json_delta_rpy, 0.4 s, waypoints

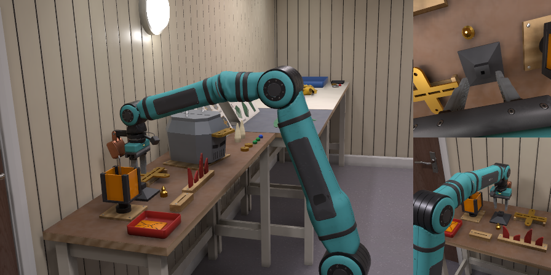R 801 91 87, 0 0 -100, -23 97 0, 52. Camera -378 1415 641, 54 -81 -24, -84 -54 -4

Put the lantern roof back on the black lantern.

{"arm": {"position": {"x": -0.1, "y": 0.5, "z": -42.6}, "rotation": {"roll": 0.0, "pitch": 0.0, "yaw": 0.1}}}
